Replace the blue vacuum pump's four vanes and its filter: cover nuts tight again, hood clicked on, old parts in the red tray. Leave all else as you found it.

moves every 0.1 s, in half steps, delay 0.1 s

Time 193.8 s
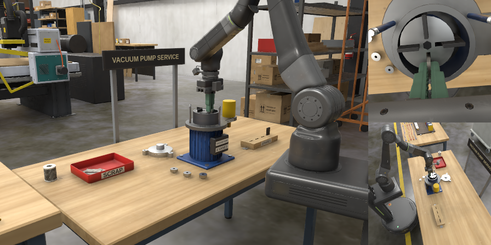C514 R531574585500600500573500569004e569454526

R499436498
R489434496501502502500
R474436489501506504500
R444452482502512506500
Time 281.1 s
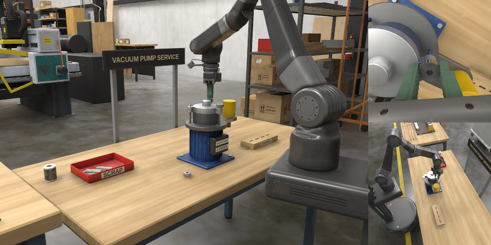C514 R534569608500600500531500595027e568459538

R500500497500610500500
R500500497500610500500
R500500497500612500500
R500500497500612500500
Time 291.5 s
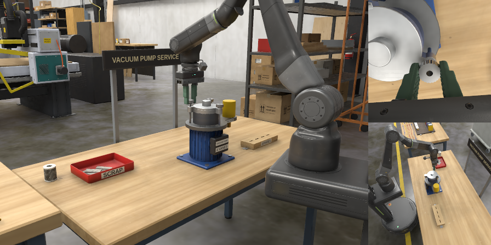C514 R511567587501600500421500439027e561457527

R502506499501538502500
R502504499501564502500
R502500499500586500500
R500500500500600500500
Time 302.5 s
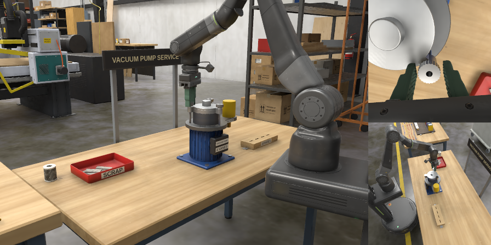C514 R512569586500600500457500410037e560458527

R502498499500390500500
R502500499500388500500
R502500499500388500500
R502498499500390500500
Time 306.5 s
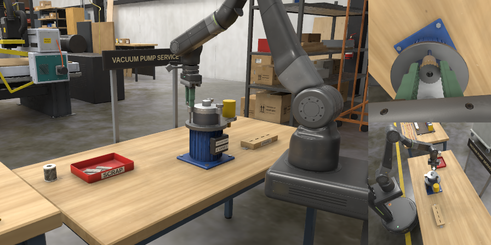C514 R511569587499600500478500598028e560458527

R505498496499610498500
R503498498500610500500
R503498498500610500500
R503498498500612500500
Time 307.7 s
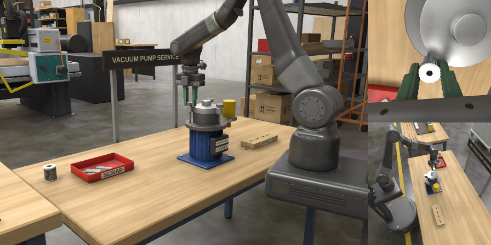C514 R512570587500600500577500436027e560458527

R503500498500610500500
R503500498500610500500
R503500498500610500500
R503500498500604500510
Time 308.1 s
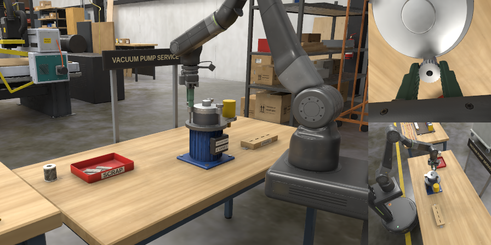C514 R512570587500600500506500400027e560458528

R503500498500566500500
R503498498500524500500
hold
hold
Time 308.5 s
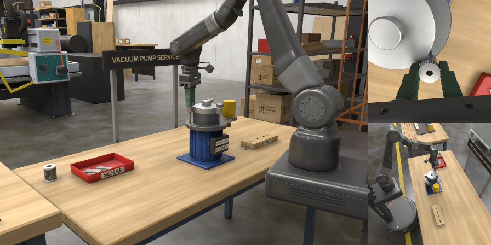C514 R512570587500600500457500410033e560458528

hold
hold
hold
R500500497500454500500
R500500497500408500500
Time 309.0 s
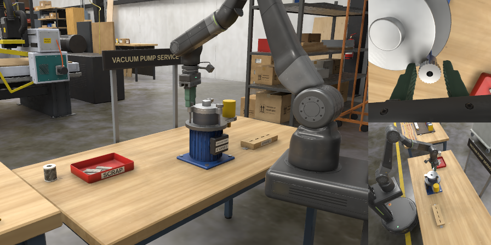C514 R512570587500600500461500408037e560458528

R502498499500390500500
R502498499500390500500
R502498499500390500500
R502498499500388500500
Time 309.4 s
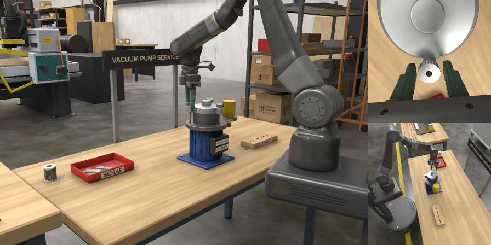C514 R512570586500600500539500408037e560458527

R502498499500388500500
R502500499500390500500
R502500499500390500500
R502498499500388500500
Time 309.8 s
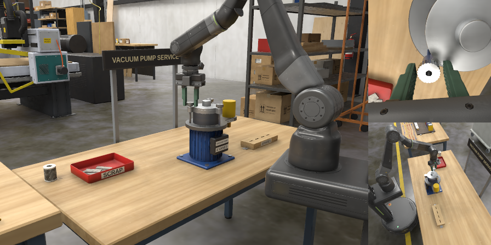C514 R512570586500600500594500467037e560458527

R502498499500388500500
R502498499500390500500
R500498497500390500500
R500498497500390500500
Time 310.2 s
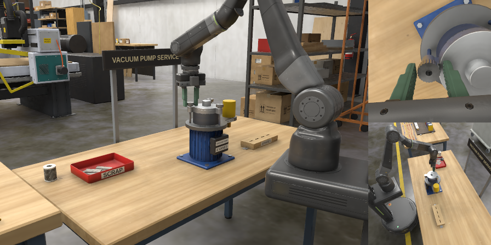C514 R512570586500600500588500548037e560458527

R502498499500388500500
R502500499500388500500
R502500499500390500500
R502498499500390500500
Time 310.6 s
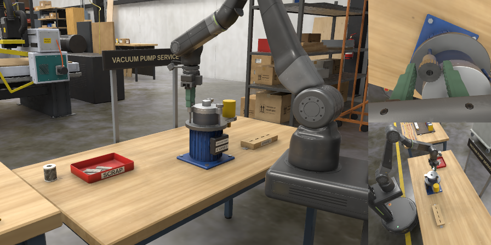C514 R512570586500600500524500597037e560458528

R502498499500388500500
R500498497500388500500
R500498497500390500500
R502498499500390500500
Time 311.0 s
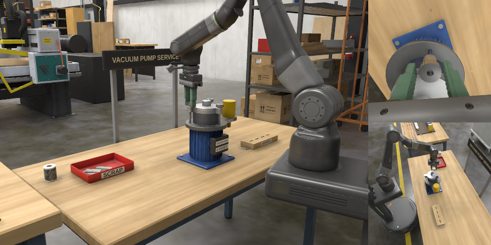C514 R512570586500600499444500583037e560458528

R502500499500390500500
R502500499501390502500
R502498499501388502500
R502498499500388500500
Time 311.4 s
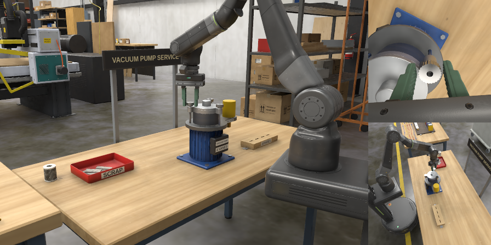C514 R512570586500600500401500515037e560458528

R502498499500390500500
R502498499500398500482
R502498499500436500500
R500500497500486500500
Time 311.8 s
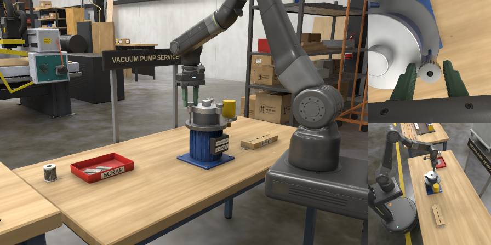C514 R512570587500600500418500443037e560458528

R500500497500546500500
R502498499500590500500
R502498499500606500500
R502498499500610500500
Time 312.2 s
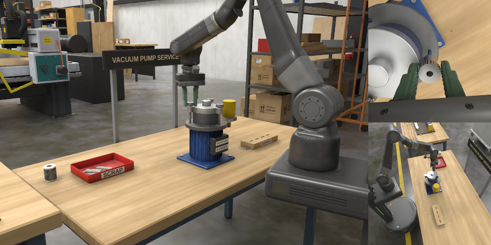C514 R512570586500600499402500480028e560458528

R502498499502610499500
R503498498502610499500
R503498498500610500500
R503498498500612500500
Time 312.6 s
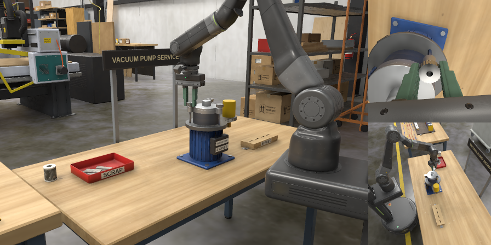C514 R512570587500600500419500558027e560458528

R503498498500612500500
R503498498500610500500
R503498498500610500500
R503498498500610500500
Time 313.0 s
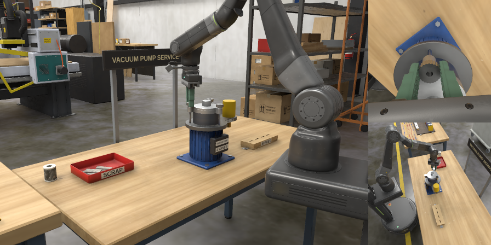C514 R511570587500600500488500599027e560458528

R503498498502610499500
R503498498502612499500
R503498498500612500500
R503500498500610500500
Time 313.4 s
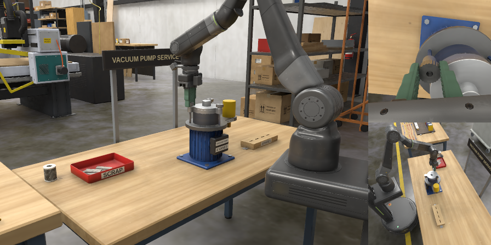C514 R512570587500600500565500576027e560458528

R503500498500610500500
R503500498500610500500
R503500498500610500500
R502500496500612500500
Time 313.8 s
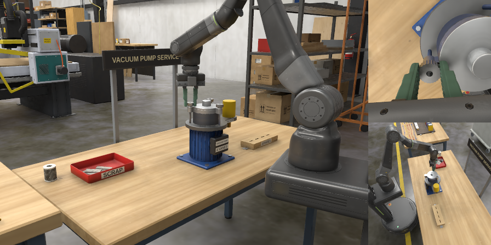C514 R512570587500600500600500504027e560458528

R502500496499612498500
R502500496499610498500
R502500496500610500500
R502500496500610500500
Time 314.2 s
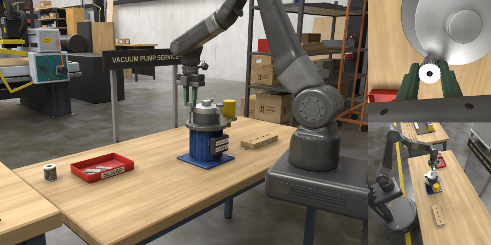C514 R512570587500600500570500429027e560458528

R502500496500610500500
R502500496500610500500
R502500496500612500500
R502500496500604500510
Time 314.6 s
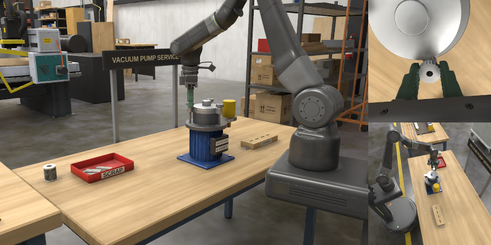C514 R512570587500600500495500400027e560458528

R503500498500564500500
R503500498500524500500
hold
R499498498
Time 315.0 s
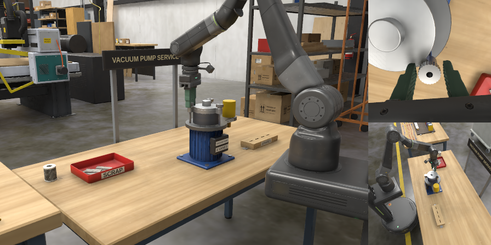C514 R512570586500600500457500410037e560458528

hold
hold
hold
R502498499500454500500
R502498499500410500500
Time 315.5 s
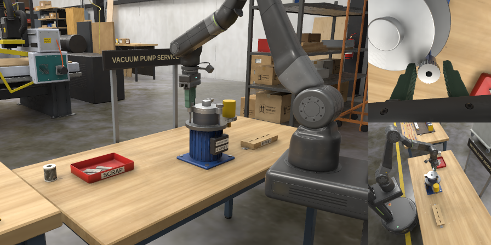C514 R512570586500600500457500410037e560458528

R502498499500394500500
R502498499500394500500
R502498499500394500500
R502498499500392500500
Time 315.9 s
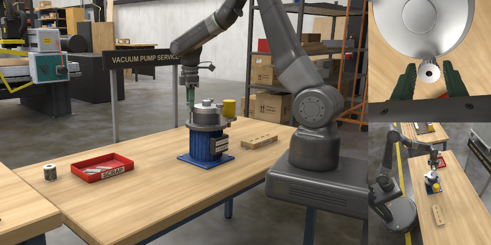C514 R512570586500600500528500404037e560458528

R502498499500392500500
R502498499500394500500
R502498499500394500500
R502500499500392500500
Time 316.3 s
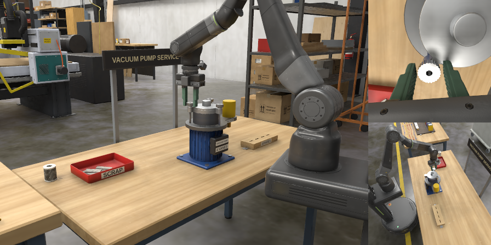C514 R512570586500600500588500453037e560458528

R502500499500392500500
R502498499499392498500
R500498497500394500500
R500498497500394500500
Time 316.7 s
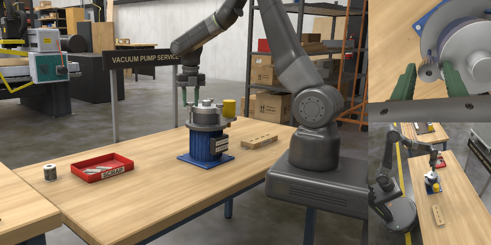C514 R512570587500600500595500531037e560458528

R502498499500392500500
R502498499500392500500
R502498499500394500500
R502498499500394500500
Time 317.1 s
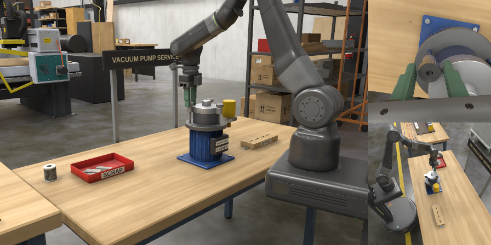C514 R512570587500600500543500590037e560458528

R502498499500392500500
R502500499500392500500
R500498497500392500500
R500498497500400500500
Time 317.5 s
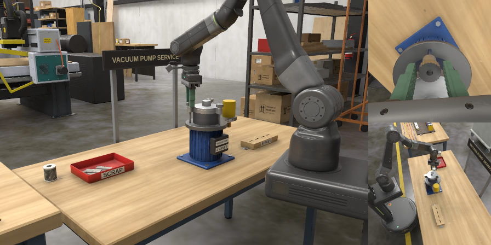C514 R512570587500600500465500594037e560458528

R502498499500438500500
R503500498500478500500
hold
R502498499500500500463
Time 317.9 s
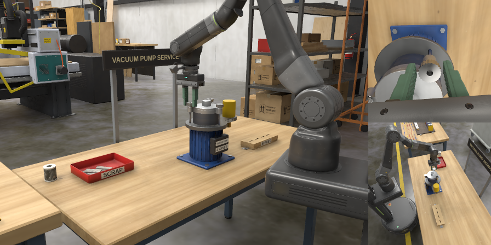C514 R512570586500600500426500567037e560458528

hold
hold
hold
hold
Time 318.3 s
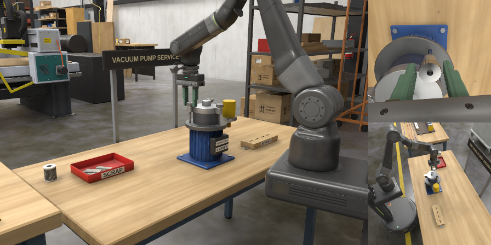C514 R512570587500600499426500567037e560458528

hold
hold
hold
R502498496500544500500
R502498496500590500500
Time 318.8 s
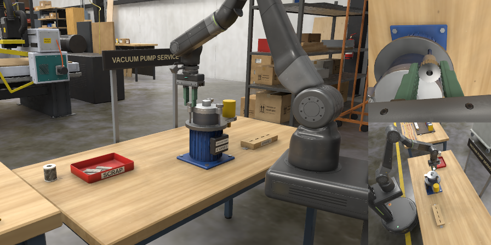C514 R512570587500600500428500570028e560458528

R502498496500606500500
R502498496500608500500
R503498498500608500500
R502498499502608499500
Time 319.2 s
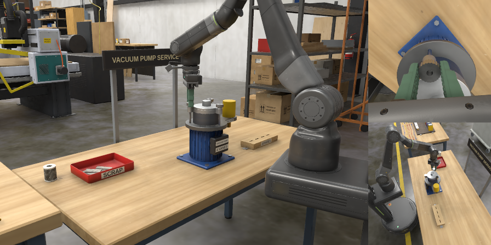C514 R512570587500600500498500600028e560458528

R502498499502608499500
R502498499500608500500
R502498499500608500500
R502498499502608499500
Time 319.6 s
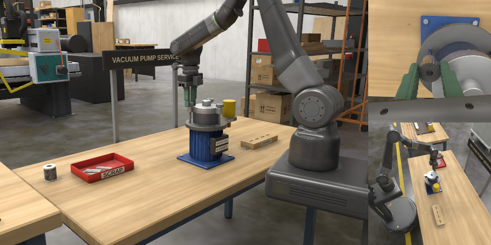C514 R512570587500600500571500571028e560458528

R503498498502606499500
R503498498500606500500
R503498498500608500500
R503498498500608500500
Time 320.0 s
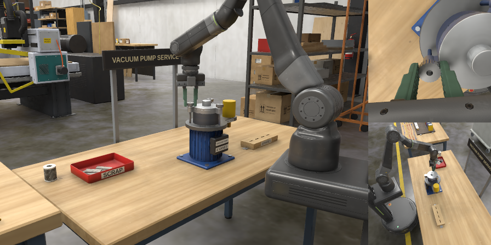C514 R512570587500600500600500498028e560458528

R503498498500608500500
R503498498500608500500
R503498498500610500500
R503498498500604500500
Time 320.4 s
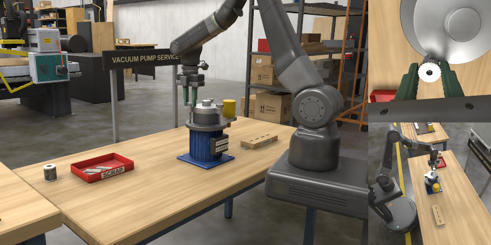C514 R511570586500600500569500427029e560458528

R503498498500578500500
R503498498500552500500
R502498499500484500500
hold
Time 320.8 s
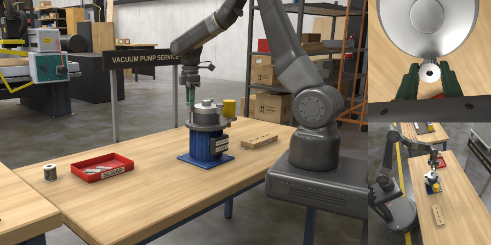C514 R512570587500600500529500404028e560458528

hold
hold
hold
R500498497500542500500
R500498497500578500500
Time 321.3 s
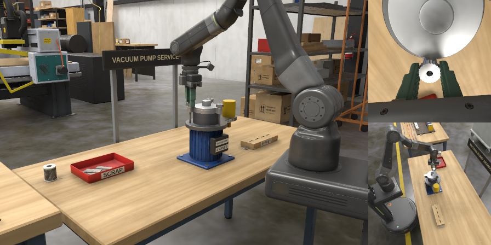C514 R512570587500600500538500408027e560458528

R502498499500564500500
hold
hold
hold
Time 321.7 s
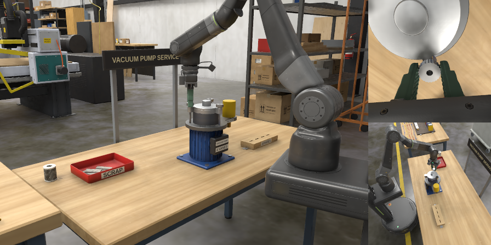C514 R512570587500600500505500400029e560458528

R502498499500502500515
hold
hold
hold
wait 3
